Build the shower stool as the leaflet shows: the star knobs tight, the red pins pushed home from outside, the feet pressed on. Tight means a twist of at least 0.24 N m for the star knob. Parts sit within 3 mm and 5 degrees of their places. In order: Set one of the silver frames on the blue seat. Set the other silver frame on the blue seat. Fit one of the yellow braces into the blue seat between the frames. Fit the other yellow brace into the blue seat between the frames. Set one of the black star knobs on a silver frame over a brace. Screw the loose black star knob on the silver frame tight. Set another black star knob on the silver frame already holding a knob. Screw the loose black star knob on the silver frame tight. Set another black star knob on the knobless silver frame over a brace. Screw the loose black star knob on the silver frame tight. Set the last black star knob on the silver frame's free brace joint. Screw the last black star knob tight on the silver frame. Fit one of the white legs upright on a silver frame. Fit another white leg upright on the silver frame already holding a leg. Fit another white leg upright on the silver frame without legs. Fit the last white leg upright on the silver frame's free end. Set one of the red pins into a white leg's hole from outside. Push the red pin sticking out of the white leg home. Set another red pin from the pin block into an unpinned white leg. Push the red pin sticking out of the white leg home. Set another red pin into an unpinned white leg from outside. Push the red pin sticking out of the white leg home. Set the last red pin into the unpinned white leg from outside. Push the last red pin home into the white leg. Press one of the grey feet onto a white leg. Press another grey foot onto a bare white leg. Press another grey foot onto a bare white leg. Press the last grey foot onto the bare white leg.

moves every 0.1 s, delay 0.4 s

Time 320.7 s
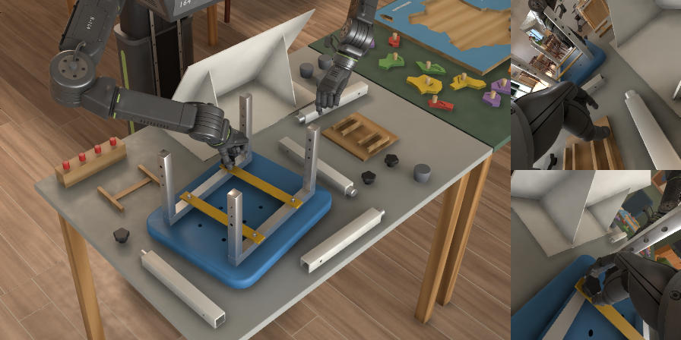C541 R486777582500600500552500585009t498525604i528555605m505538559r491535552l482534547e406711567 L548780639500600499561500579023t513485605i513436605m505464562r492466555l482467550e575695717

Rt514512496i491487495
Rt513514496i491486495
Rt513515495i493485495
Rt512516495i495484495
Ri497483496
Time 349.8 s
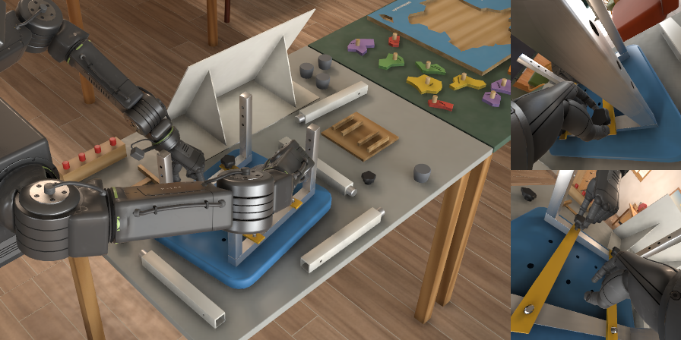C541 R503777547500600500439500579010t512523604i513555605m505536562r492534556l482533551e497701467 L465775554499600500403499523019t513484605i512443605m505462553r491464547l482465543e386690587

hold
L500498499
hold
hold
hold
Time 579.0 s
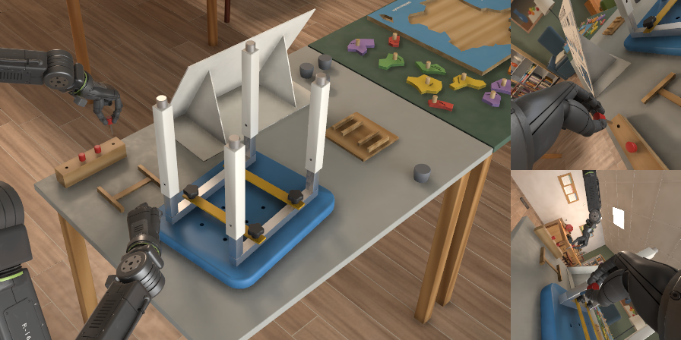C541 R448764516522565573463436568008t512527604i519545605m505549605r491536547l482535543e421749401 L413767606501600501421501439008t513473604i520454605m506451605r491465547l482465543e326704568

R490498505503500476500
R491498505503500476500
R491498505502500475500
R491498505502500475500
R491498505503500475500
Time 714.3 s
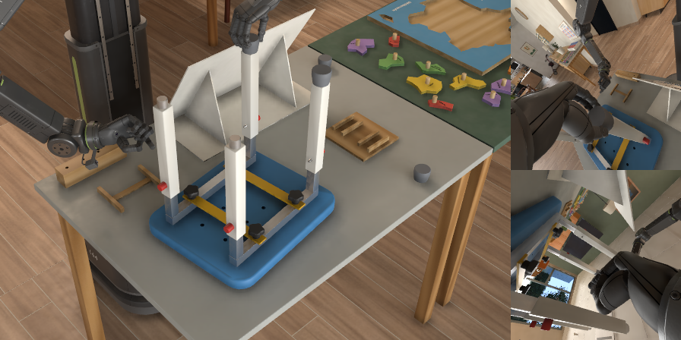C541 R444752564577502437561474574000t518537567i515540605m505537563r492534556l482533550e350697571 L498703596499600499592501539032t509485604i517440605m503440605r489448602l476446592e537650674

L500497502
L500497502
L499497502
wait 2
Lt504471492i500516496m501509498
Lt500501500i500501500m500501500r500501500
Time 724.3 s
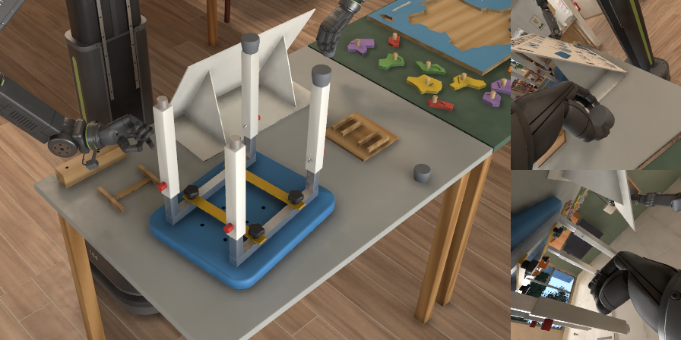C541 R444752563577502437561474574000t518537567i515540605m505537563r492534556l482533550e350696571 L554771703500600500579500561035t513484604i517437605m503437605r489443602l477442592e531674741

L506451448500500501500
L506451447
L506451448
L505451448
L505451448
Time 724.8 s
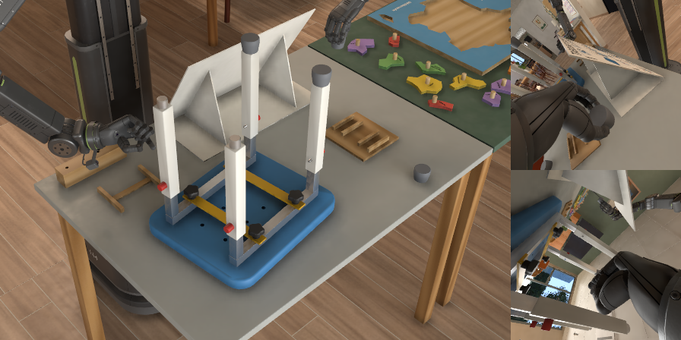C541 R444752563577502437561474574000t518537567i515540605m505537563r492534556l482533550e350696571 L557752682500600500579500561035t513484604i517437605m503437605r489443602l477442592e534670739

L502452447
L499453447
L492455446
L484457446e506481461
L474461447
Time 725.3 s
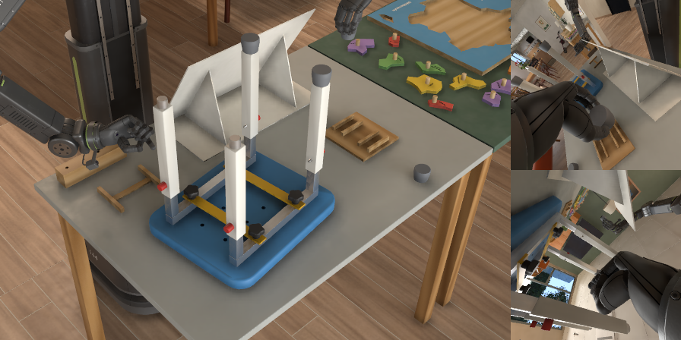C541 R444752563577502437561474574000t518537567i515540605m505537563r492534556l482533550e350696571 L560729658499600501579500561035t513484604i517437605m503437605r489443602l477442592e539665727

L465466449
L457472452
L452476454
L448479456t500483496i500512498m501506499
L447480457500500501500
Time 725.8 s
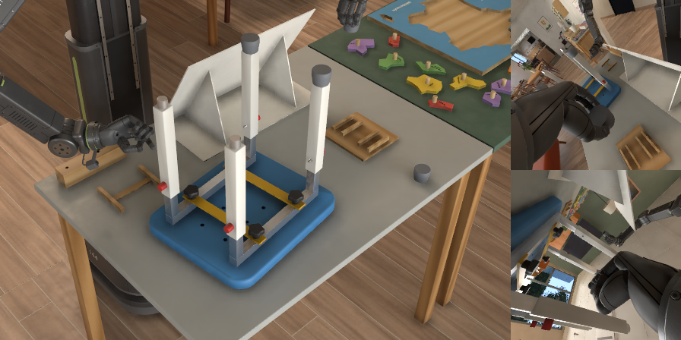C541 R444752563577502437562474574000t518537567i515540605m505537563r492534556l482533550e350696571 L557711635499600501579500561035t513484604i517437605m503437605r489443602l477442592e543658711

L446480457
L446481457e492483461
L446481457
L446481457
L448481459
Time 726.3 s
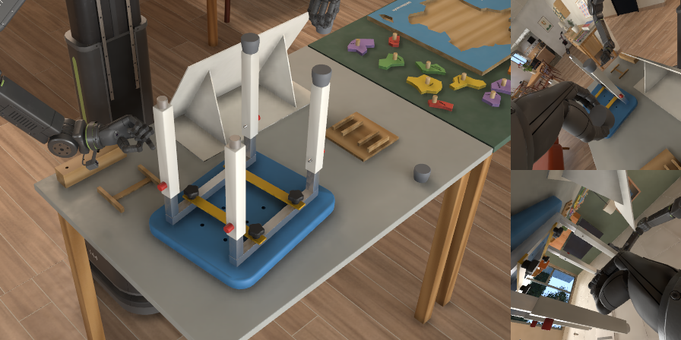C541 R444752563577502437561474574000t518537567i515540605m505537563r492534556l482533550e350696571 L540701616500600501579499561035t512484604i518437605m503437605r489443602l477442592e542652698

L451482462
L461486469
L471490478t502483497
L484494488
hold
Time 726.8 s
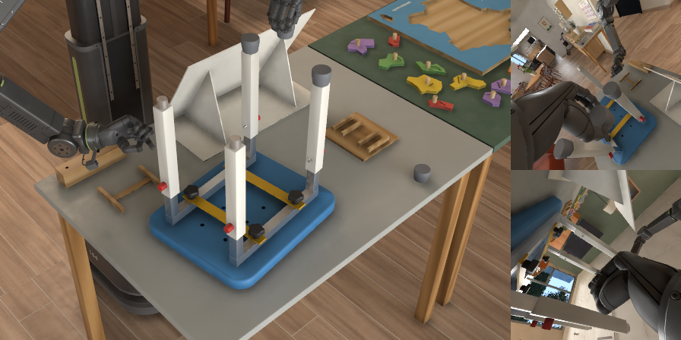C541 R444752563577502437561474574000t518537567i515540605m505537563r492534556l482533550e350696571 L515693595499600502579500561035t511484604i518437605m504437606r489443602l477442592e538645680

hold
Lt503482496
hold
hold
hold
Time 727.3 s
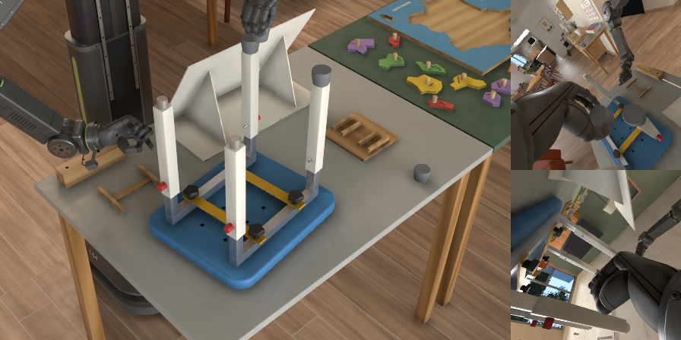C541 R444752563577502437561474574000t518537567i515540605m505537563r492534556l482533550e350696571 L504689585499600501579500561035t512484604i518437605m504437606r489443602l477442592e533642670

hold
L501499503
hold
hold
hold
hold
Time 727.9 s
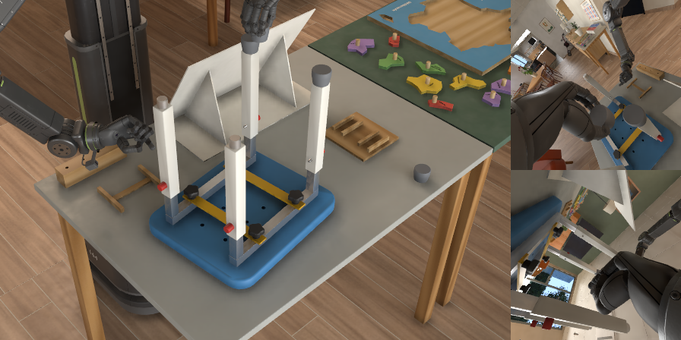C541 R444752563577502437561474574000t518537567i515540605m505537563r492534556l482533550e350696571 L503689585499600501579500561035t513484604i518437605m504437605r489443602l477442592e534642670

B501500496
B503501486
B506501472
L500500501 B508502457
B511502445
B513502435
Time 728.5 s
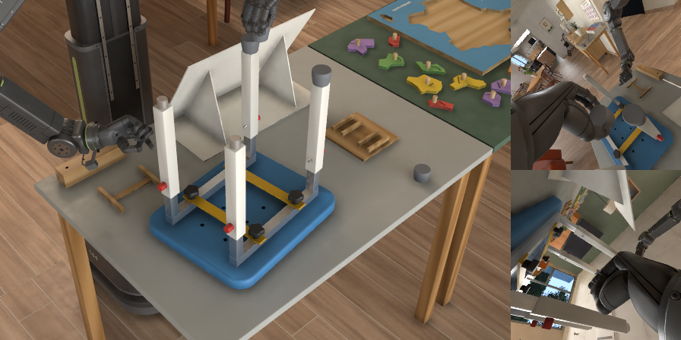C541 R444752563577502437562474574000t518537567i515540605m505537563r492534556l482533550e350696571 L504688585499600501579500561035t513484604i518437605m504437605r489443602l477442592e534642670

B515502429
B515502426
B515502426
B514502429
B513502436
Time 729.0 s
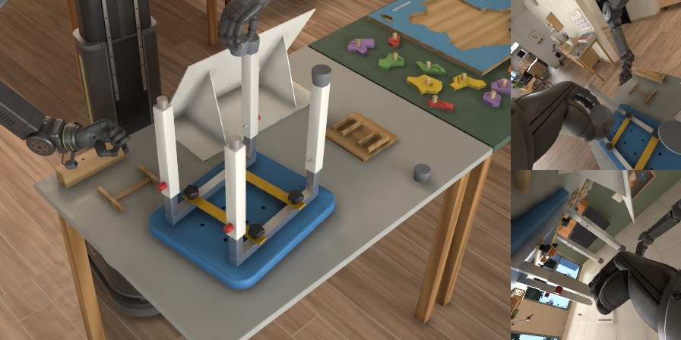C541 R428752557566502425573474563000t518537567i515541605m505537563r492534556l482533550e337696581 L491689569499600501588500547035t513484604i518437605m504437605r489443602l477442592e535642648

B511502446
B508502459
B505501473
B502500488
hold
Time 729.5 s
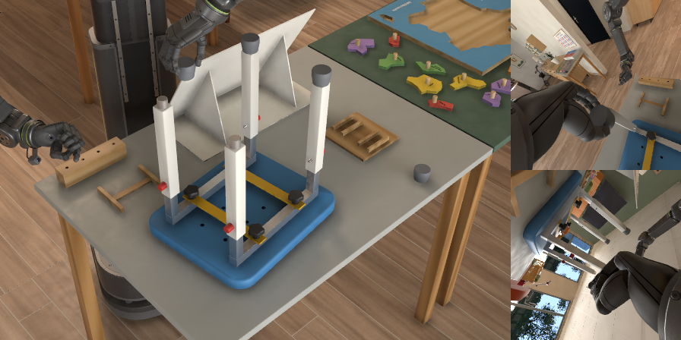C541 R402752553544502410587474542000t518537567i515540605m505537563r492534556l482533550e320696600 L465689548500600501597500522035t513484604i518437605m504437605r489443602l477442592e528642613

hold
hold
hold
hold
hold
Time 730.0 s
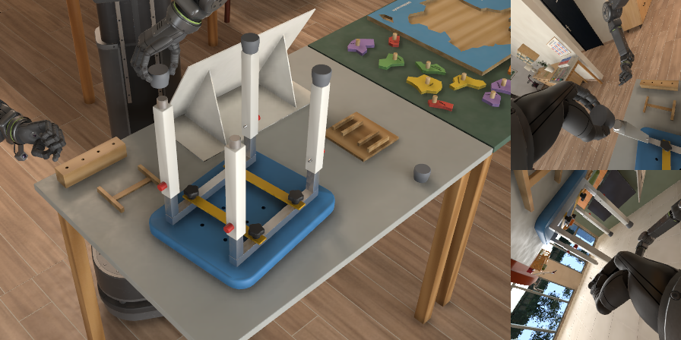C541 R393752553536502407590474534000t518537567i515540605m505537563r492534556l482533550e316696607 L456689543500600501599500514035t513484604i518437605m504437605r489443602l477442592e524642602

hold
L501507502
L501515502
L501520502
L501519502
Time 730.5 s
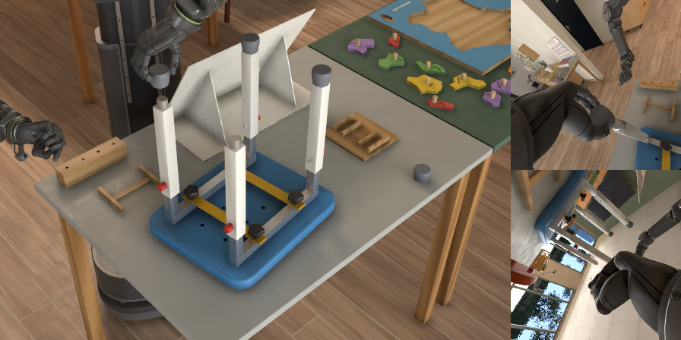C541 R393752553536502407590474534000t518537567i515541605m505537563r492534556l482533550e316696607 L456689543500600501599500514035t513484604i518437605m504437605r489443602l477442592e524642602

L501513502
hold
hold
hold
L501502502
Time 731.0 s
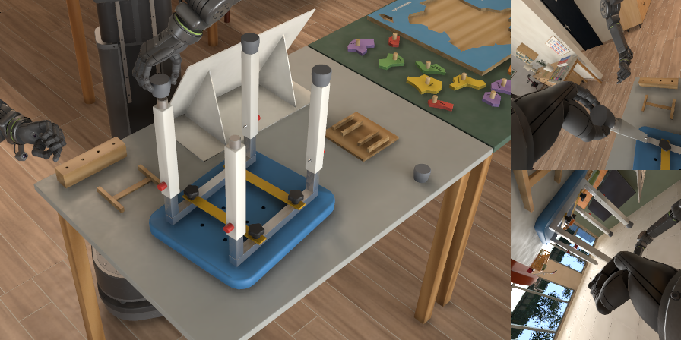C541 R393752553536502407590474534000t518537567i515540605m505537563r492534556l482533550e316696607 L456694543500600501599500514035t513484604i518437605m504437605r489443602l477442592e525645602

L501505501
L501507501
L501507501
L501506502
L501505502
hold
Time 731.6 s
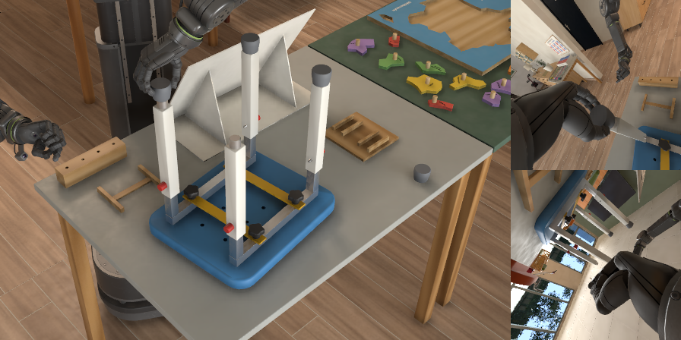C541 R393752553536502407590474534000t518537567i515540605m505537563r492534556l482533550e316696607 L456697543500600501599500514035t513484604i518437605m504437605r489443602l477442592e525646601

hold
hold
hold
L501500502t502470490i499518495m500509498
L501502502t505455478i499527491m500514496
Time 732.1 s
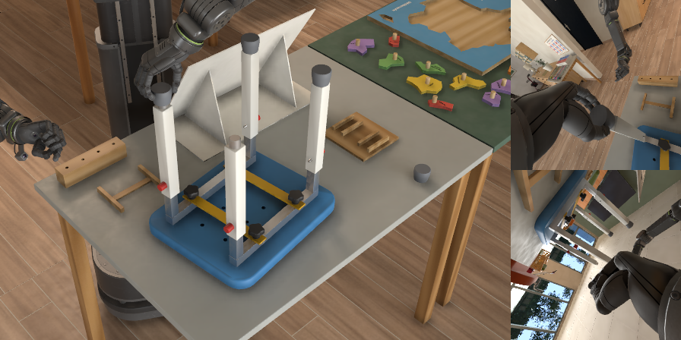C541 R393752553536502407590474534000t518537567i515540605m505537563r492534556l482533550e316696607 L456699543500600501599500514035t513484604i518437605m504437605r489443602l477442592e525647601

L501504501t506452474i499530489m500515495
L501505501t507452473i499532487m501518494r500502500l500502500
L500506501
L500508502
L500509502
L501510502
L501512501
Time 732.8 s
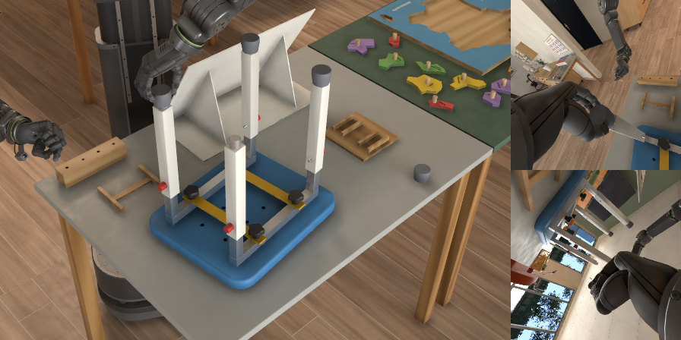C541 R393752553536502407590474534000t518537567i515540605m505537563r492534556l482533550e316696607 L456701543500600501599500514033t512482604i518437605m503437606r489443602l477442592e525648601

L501514501
Lt508453472i498531489
hold
hold
hold
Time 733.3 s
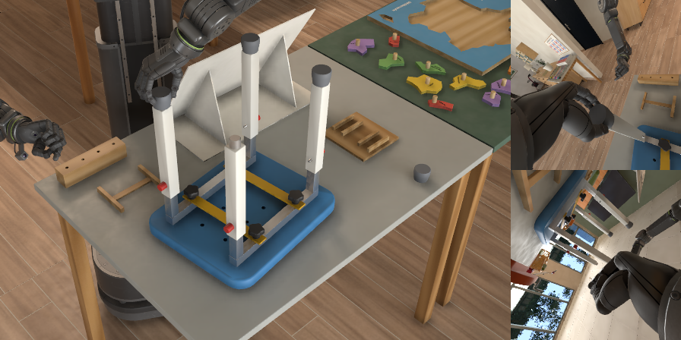C541 R393752553536502407590474534000t518537567i515540605m505537563r492534556l482533550e316696607 L456702543499600501599501514033t512482604i519437605m504437606r489445602l477444592e525649601

hold
L500506501500501499500
L501502501
L501499501500500500500
L501497502
L501497502
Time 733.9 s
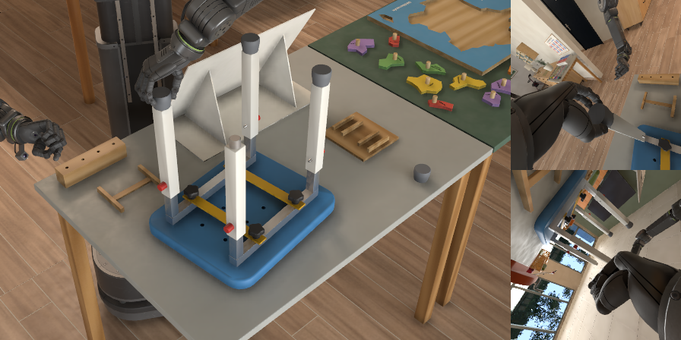C541 R393752553536502407590474534000t518537567i515540605m505537563r492534556l482533550e316696607 L456703543499600500599501514032t511481604i524438605m504436605r489445602l477444592e525649601

hold
L500497502499500500500
hold
hold
hold
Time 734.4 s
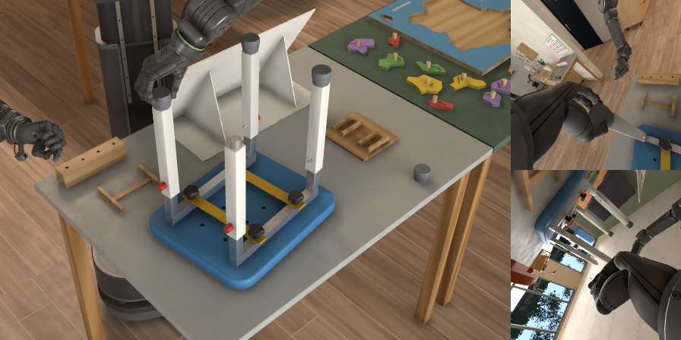C541 R393752553536502407590474534000t518537567i515540605m505537563r492534556l482533550e316696607 L456703543499600500599501514032t512481604i524437606m504436606r489445602l477444592e526649601

hold
Lt503473491i495516496m500510497
Lt500501500i500501500m500501500
Li501499500m500499500r500499500l500499500
Lt500501500i501499500m500498500r500498500l500498500
Lt500500499i501498500m500498500r500497500l500497500
Lt500501500i500497500m500497500r500496500l500496500
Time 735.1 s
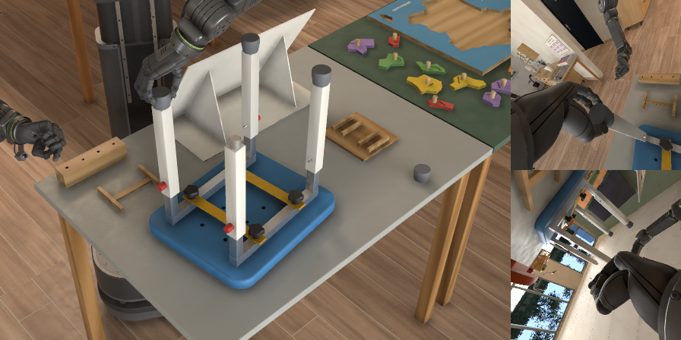C541 R393752553536502407590474534000t518537567i515540605m505537563r492534556l482533550e316696607 L456702543499600500599501514032t511481604i523437606m504436606r489445602l477444592e526648601

Lt501509500i498493500m500493500r500489500l500487500
Lt501512500i496490499m500490499r500485500l501487500
Lt501509500i495494499m500494499
Lt501503500i496499499m499499499
Li498501500m499503500l500497500
